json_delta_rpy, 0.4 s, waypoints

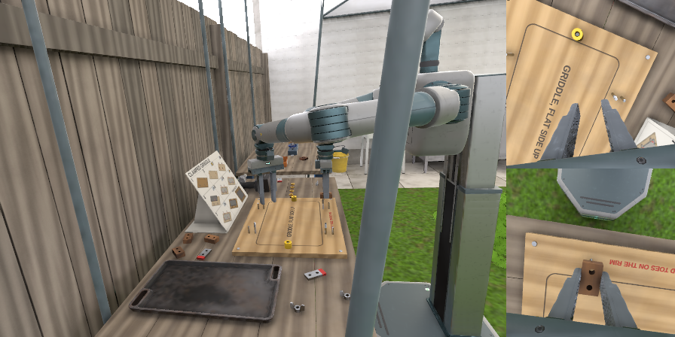R 436 -25 870, 0 0 -100, 0 100 0, 31. L 665 203 936, 0 0 -100, 86 51 0, 36. Base. Camera 495 1292 1372, 19 -94 -27, -98 -17 -8

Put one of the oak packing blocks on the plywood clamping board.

{"right": {"position": {"x": 0.3, "y": -0.4, "z": -11.7}, "grip": 0.18}, "left": {"position": {"x": -0.1, "y": -0.2, "z": 0.1}, "rotation": {"roll": 0.1, "pitch": -0.1, "yaw": 0.0}}, "base": {"forward": 0.0, "left": -0.1, "turn_left": 0.0}}
